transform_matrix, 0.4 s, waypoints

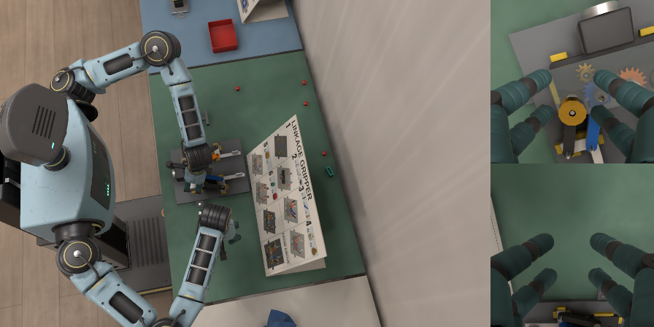R 404 -191 110, 0 -2 -100, -100 1 0, 30, tips 18 -23 131, 19 23 131, -19 23 131, -19 -23 131. L 342 22 65, -17 6 -98, 29 96 1, 35, tips 19 26 131, 19 -25 131, -19 -26 131, -19 26 131. Base. Camera 444 -463 1371, 5 36 -93, 98 -18 -2
right matrix: -0.015 -1.000 0.003 0.404 -1.000 0.015 -0.022 -0.191 0.022 -0.003 -1.000 0.110; gripper: 0.030; thumb: 0.018 -0.023 0.131; index: 0.019 0.023 0.131; middle: -0.019 0.023 0.131; ring: -0.019 -0.023 0.131
left matrix: -0.942 0.285 -0.175 0.342 0.279 0.958 0.058 0.022 0.184 0.006 -0.983 0.065; gripper: 0.035; thumb: 0.019 0.026 0.131; index: 0.019 -0.025 0.131; middle: -0.019 -0.026 0.131; ring: -0.019 0.026 0.131
base: 0.000 0.000 0.000

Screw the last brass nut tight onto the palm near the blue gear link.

right index: 0.019 0.023 0.132; middle: -0.019 0.023 0.132
left matrix: -0.977 -0.081 -0.195 0.341 -0.080 0.997 -0.014 0.016 0.195 0.001 -0.981 0.066; thumb: 0.019 0.025 0.131; index: 0.019 -0.025 0.130; middle: -0.019 -0.027 0.131
